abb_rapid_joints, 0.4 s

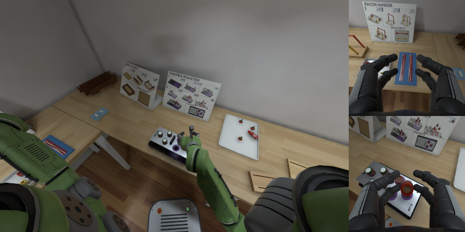R joints -33 -49 53 119 126 96 -91, 434 -91 181, 76 -1 -65, -1 -100 0, 27, tips 19 -22 147, 18 22 147, -18 22 147, -18 -22 147. L joints 51 -12 77 66 140 93 -107, 414 682 313, 35 74 -58, 91 -43 0, 40, tips 18 28 147, 18 -28 147, -18 -28 147, -18 28 147. Torso joints 758. Base. Camera 109 -3 741, 65 -3 -76, -5 -100 0
T_ROB_R: MoveAbsJ [-33.3,-49.3,53.3,119.2,125.6,96.1,-91.1], vmax, fine, tool0;
T_ROB_R: g_MoveTo 27.3;
T_ROB_R: Set_thumb [18.7,-21.7,146.6];
T_ROB_R: Set_index [18.4,21.6,146.5];
T_ROB_R: Set_middle [-18.4,22.2,146.6];
T_ROB_R: Set_ring [-18.4,-22.2,146.7];
T_ROB_L: MoveAbsJ [50.5,-11.7,77.3,66.1,140.2,93.2,-106.9], vmax, fine, tool0;
T_ROB_L: g_MoveTo 39.7;
T_ROB_L: Set_thumb [18.4,27.9,146.9];
T_ROB_L: Set_index [18.4,-27.8,146.7];
T_ROB_L: Set_middle [-18.4,-27.8,146.7];
T_ROB_L: Set_ring [-18.4,27.8,146.7];
Set_torso [757.8];
Set_base [0.0,0.0,0.0];

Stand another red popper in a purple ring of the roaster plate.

T_ROB_R: MoveAbsJ [-31.3,-49.5,55.6,118.1,127.8,99.2,-95.9], vmax, fine, tool0;
T_ROB_R: g_MoveTo 27.4;
T_ROB_R: Set_thumb [18.6,-21.6,146.8];
T_ROB_R: Set_index [18.4,21.5,146.4];
T_ROB_R: Set_middle [-18.4,16.0,144.8];
T_ROB_R: Set_ring [-18.4,-15.5,144.9];
T_ROB_L: g_MoveTo 39.9;
T_ROB_L: Set_thumb [18.4,28.5,146.9];
T_ROB_L: Set_index [18.4,-28.1,146.8];
T_ROB_L: Set_middle [-18.4,-28.1,146.8];
T_ROB_L: Set_ring [-18.4,28.1,146.8];
Set_base [-0.2,0.0,0.0];
